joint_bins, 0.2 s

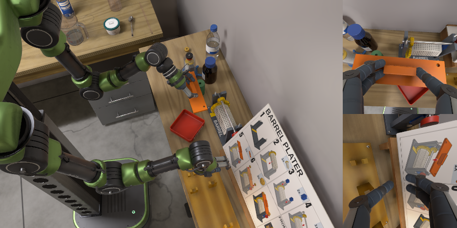R joints -3 16 94 0 -110 -7, 647 -174 122, 63 12 -77, 75 14 64, 23, tips 0 -21 145, 12 20 146, -12 19 147. L joints -2 3 123 32 -87 98, 573 160 216, 54 10 -84, 16 -99 -2, 58, tips 0 38 145, 12 -36 146, -12 -37 147. Torso joints 787. Base. Camera 492 -590 1356, -2 49 -87, 99 -9 -7

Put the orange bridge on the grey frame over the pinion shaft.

128 128 128 128 128 128 47 128 128 128 128 128 128 128 128 128 116 148 103 119 138 136 87 128 128 128 128 128 128 128 128 128 128 128 128 128
